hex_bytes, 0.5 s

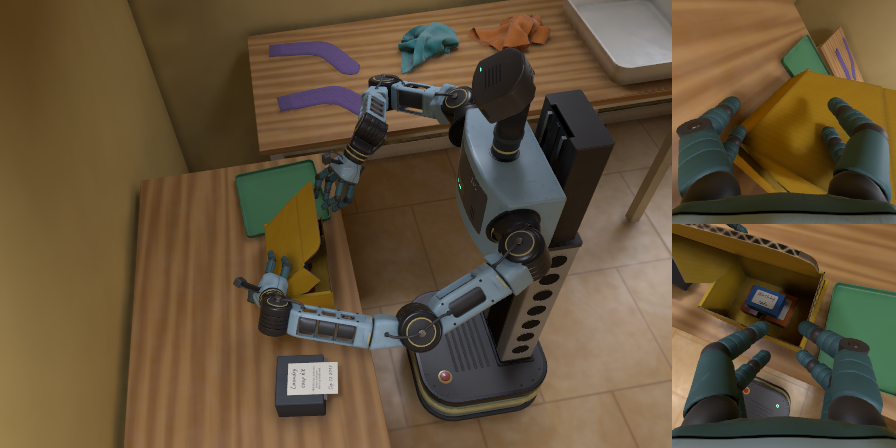R -89 1174 1011, -55 74 -39, -51 8 86, 29, tips 19 -23 131, 19 23 131, -19 22 131, -19 -24 131. L -233 1216 809, -21 53 82, 50 -66 55, 91, tips 18 54 131, 19 -54 131, -19 -53 132, -19 53 131. Base. Camera 1346, -4 78 62, 100 5 0

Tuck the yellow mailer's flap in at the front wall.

6AD1DA80684E595673BAA8008008008008008008008008008008008007347028BD8008008002F5800800800800800800800800800800800800800800800
